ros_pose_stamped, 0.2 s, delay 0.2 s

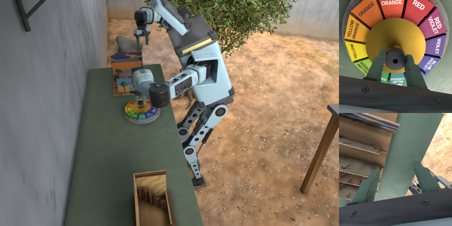R 331 -337 237, 0 0 -100, -87 -49 1, 62. L 397 162 78, 0 -1 -100, -95 30 -1, 33. Base. Camera 437 1589 1071, -12 -79 -61, -99 16 -1
right_pose: {position: {x: 0.3308, y: -0.3366, z: 0.2366}, orientation: {x: 0.862, y: -0.507, z: -0.001, w: 0.003}}
right_gripper: {position: 0.0617}
left_pose: {position: {x: 0.3971, y: 0.1624, z: 0.0779}, orientation: {x: 0.592, y: -0.806, z: 0.004, w: 0.000}}
left_gripper: {position: 0.0333}
base: {forward: 0.0000, left: 0.0000, turn_left: 0.000}

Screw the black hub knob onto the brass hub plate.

right_pose: {position: {x: 0.3307, y: -0.3364, z: 0.2363}, orientation: {x: 0.862, y: -0.507, z: -0.001, w: 0.003}}
left_pose: {position: {x: 0.3976, y: 0.1626, z: 0.0715}, orientation: {x: 0.591, y: -0.806, z: 0.004, w: 0.000}}
left_gripper: {position: 0.0219}
base: {forward: 0.0000, left: -0.0001, turn_left: 0.000}
